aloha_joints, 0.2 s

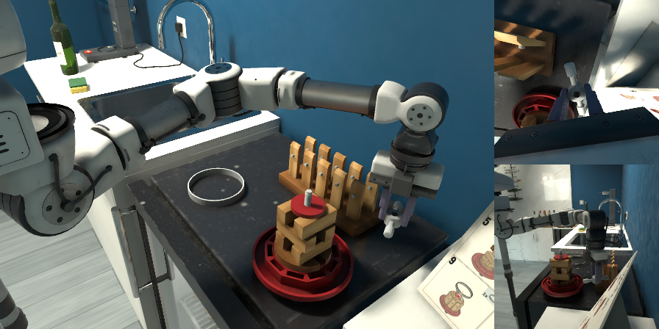R joints -12 97 87 83 84 94 89, 742 -293 108, 1 0 -100, 31 -95 0, 29. Torso joints 655. Base. Camera 175 -510 568, 56 63 -54, 75 -67 0
[-0.204, 1.698, 1.518, 1.457, 1.458, 1.635, 1.562, 0.27, 0.655, 0.000, 0.000, 0.000]

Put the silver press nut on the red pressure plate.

[-0.297, 1.768, 1.454, 1.612, 1.368, 1.675, 1.161, 0.16, 0.655, 0.000, 0.000, 0.000]
